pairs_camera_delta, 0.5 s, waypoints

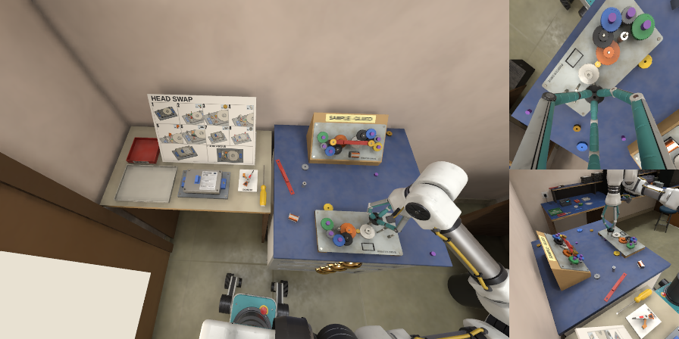R 424 167 753, 1 47 88, -16 -87 47, 13, tips 0 -11 199, 11 6 199, -12 7 199. Base. Camera 830, -1 -48 -88

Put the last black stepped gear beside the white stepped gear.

position x=-6 y=+11 z=+7 rotation rx=-0.5 ry=-0.7 rz=-0.2 grip=-12 thumb thumb_x=+0 thumb_y=+10 thumb_z=-3 index index_x=-13 index_y=-6 index_z=-5 middle middle_x=+15 middle_y=-9 middle_z=-6 | base forward=+0 left=+0 turn_left=+0.0
